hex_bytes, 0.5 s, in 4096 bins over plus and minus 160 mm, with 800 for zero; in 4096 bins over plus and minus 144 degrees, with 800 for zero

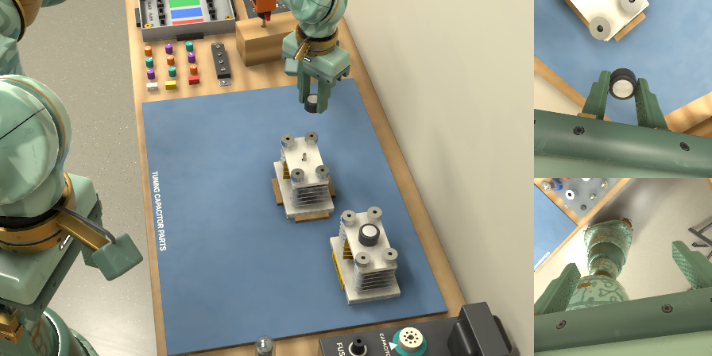R -178 556 362, -1 100 0, -30 0 -95, 110. L 81 873 1002, 0 100 0, -75 0 66, 30. Base. Camera 1864, 0 73 68, 100 0 0

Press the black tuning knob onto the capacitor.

800800800800800800000D1758C807800800800FE5800800800
